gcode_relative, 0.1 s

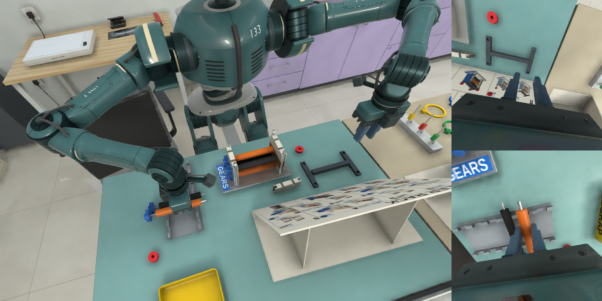R 391 -257 62, 0 0 -100, 100 -7 0, 19. L 410 280 152, 0 0 -100, 7 100 0, 28. Base. Camera 690 -193 661, -59 14 -80, 32 95 -7

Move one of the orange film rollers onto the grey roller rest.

T1 G91 G1 X0.0 Y0.2 Z-8.1 A0.0 B0.0 C0.0 S14.8
